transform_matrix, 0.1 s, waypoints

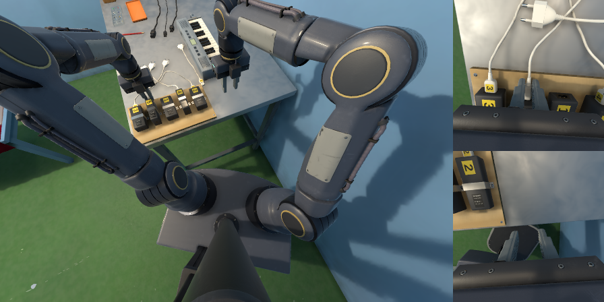R 448 79 133, 0 0 -100, 57 -82 0, 34. L 408 428 40, 0 0 -100, 56 -83 0, 11. Camera 27 12 571, 35 7 -93, 19 -98 0
right matrix: 0.825 0.566 -0.002 0.448 0.566 -0.825 0.002 0.079 0.000 -0.002 -1.000 0.133; gripper: 0.034
left matrix: 0.825 0.564 0.003 0.408 0.564 -0.825 0.004 0.428 0.004 -0.002 -1.000 0.040; gripper: 0.011

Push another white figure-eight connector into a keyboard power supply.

right matrix: 0.825 0.566 -0.002 0.449 0.566 -0.825 0.002 0.080 0.000 -0.002 -1.000 0.134
left matrix: 0.826 0.564 0.001 0.411 0.564 -0.826 0.004 0.430 0.004 -0.003 -1.000 0.040; gripper: 0.000
